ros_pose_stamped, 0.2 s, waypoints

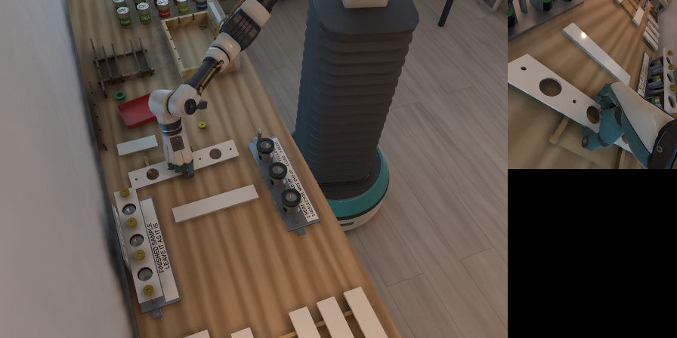R 432 -608 10, -20 -6 -98, 94 29 -21, 38, tips 15 10 115, 15 82 114, 6 43 75, -10 41 66, -21 39 60. Base. Camera 1320 -468 1158, -60 5 -80, 8 100 0
pose: {position: {x: 0.4317, y: -0.6085, z: 0.0101}, orientation: {x: -0.592, y: -0.799, z: 0.083, w: 0.062}}
gripper: {position: 0.0377}
thumb: {thumb_x: 0.0151, thumb_y: 0.0102, thumb_z: 0.1154}
index: {index_x: 0.0149, index_y: 0.0824, index_z: 0.1135}
middle: {middle_x: 0.0060, middle_y: 0.0435, middle_z: 0.0748}
ring: {ring_x: -0.0097, ring_y: 0.0407, ring_z: 0.0661}
little: {little_x: -0.0215, little_y: 0.0389, little_z: 0.0600}
base: {forward: 0.0000, left: 0.0000, turn_left: 0.000}

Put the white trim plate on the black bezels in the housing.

pose: {position: {x: 0.4308, y: -0.6086, z: 0.0069}, orientation: {x: -0.592, y: -0.799, z: 0.086, w: 0.063}}
gripper: {position: 0.0197}
thumb: {thumb_x: 0.0161, thumb_y: 0.0251, thumb_z: 0.1128}
index: {index_x: 0.0171, index_y: 0.0679, index_z: 0.1098}
middle: {middle_x: 0.0060, middle_y: 0.0435, middle_z: 0.0718}
ring: {ring_x: -0.0097, ring_y: 0.0407, ring_z: 0.0631}
little: {little_x: -0.0205, little_y: 0.0389, little_z: 0.0570}
base: {forward: -0.0001, left: -0.0002, turn_left: 0.000}
